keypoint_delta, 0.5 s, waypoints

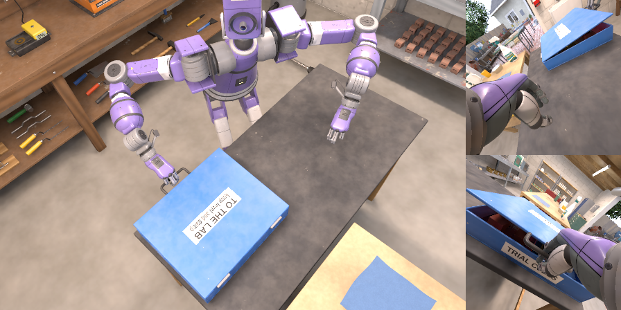R -304 1200 677, 15 98 -14, 72 -20 -66, 0, tips 16 44 123, 24 54 125, 6 50 124, -10 44 54. L 339 1135 829, 0 100 0, 47 0 88, 26, tips 15 -26 125, 24 -68 125, 6 -67 126, -10 -40 66. Base. Camera 1300, -5 83 55, 100 6 0

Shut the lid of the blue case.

R503547497493500507493502507t499498500i500500500m500501500r500498506 L500500500498500496502500504t500500500i501500500m500500500r500500501 B500500500
